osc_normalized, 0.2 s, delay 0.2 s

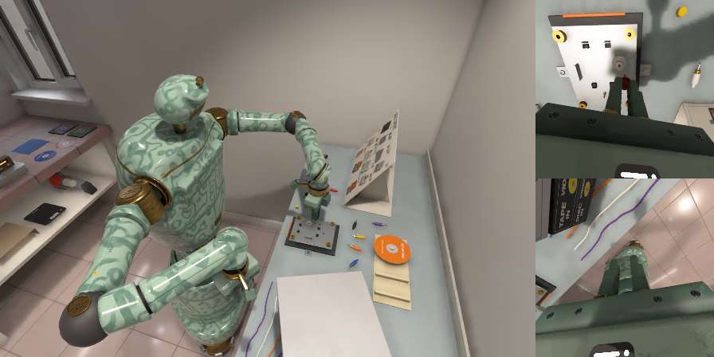R 389 -309 134, 0 1 -100, -50 -86 0, 18. L 522 92 70, 0 0 -100, 25 97 0, 10. Base. Camera 617 -654 857, -27 73 -63, 95 31 -5

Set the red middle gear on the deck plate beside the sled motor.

[0.000, 0.000, 0.000, 0.000, 0.000, 0.000, 0.67, -0.003, -0.004, -0.026, -0.013, 0.002, -0.001, 0.88, 0.000, 0.000, 0.000]
